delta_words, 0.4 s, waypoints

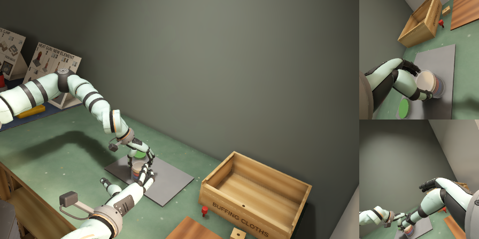R -82 404 478, -27 15 95, 93 -23 30, 81, tips 13 -10 103, 18 89 104, 3 90 105. L -84 616 793, -1 100 1, -97 0 -23, 54, tips 13 -6 104, 17 -74 105, 3 -72 105. Base. Camera 693, 5 46 89, 99 -10 0

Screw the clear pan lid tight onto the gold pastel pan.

R right 29 down 57 away 64 tipnear 9 ccw 2 tipright 1t500500500 L left 1 down 7 away 1 tipnear 1 cw 48 tipleft 1 close 15t502466493i500525496m501512498 B500500500
